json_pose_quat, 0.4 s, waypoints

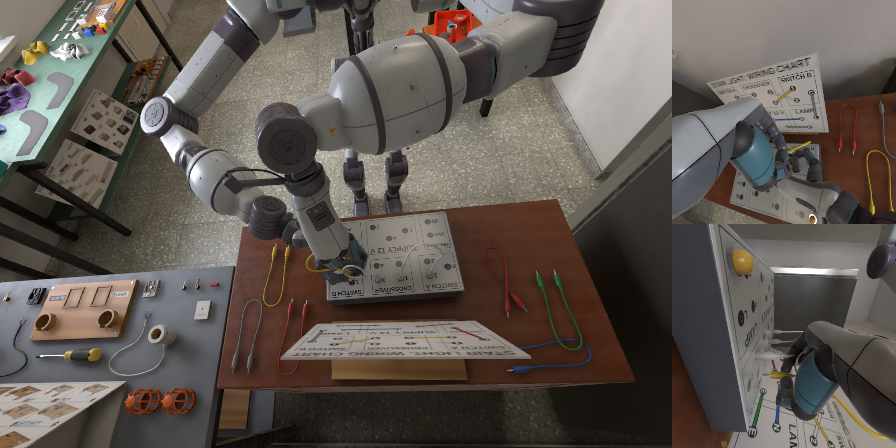R 785 -93 97, 81 34 -47, -26 94 23, 0, tips 23 43 132, 29 68 135, 9 56 78. L 765 -131 249, -22 -12 -97, -84 -48 25, 0, tips 24 -49 134, 28 -65 136, 9 -56 79. Base. Camera 1030 -27 799, -49 -12 -86, 3 99 -16
{"right": {"position": [0.785, -0.093, 0.097], "rotation": [0.485, -0.058, 0.856, 0.169], "gripper": 0.000, "thumb": [0.023, 0.043, 0.132], "index": [0.029, 0.068, 0.135], "middle": [0.009, 0.056, 0.078]}, "left": {"position": [0.765, -0.131, 0.249], "rotation": [0.110, 0.858, -0.498, -0.065], "gripper": 0.000, "thumb": [0.024, -0.049, 0.134], "index": [0.028, -0.065, 0.136], "middle": [0.009, -0.056, 0.079]}, "base": [0.000, 0.000, 0.000]}

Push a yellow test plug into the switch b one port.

{"right": {"position": [0.785, -0.093, 0.098], "gripper": 0.001, "thumb": [0.026, 0.059, 0.124], "index": [0.030, 0.053, 0.126]}, "left": {"rotation": [0.107, 0.860, -0.495, -0.066], "thumb": [0.026, -0.067, 0.124], "index": [0.031, -0.050, 0.126], "middle": [0.009, -0.055, 0.079]}}
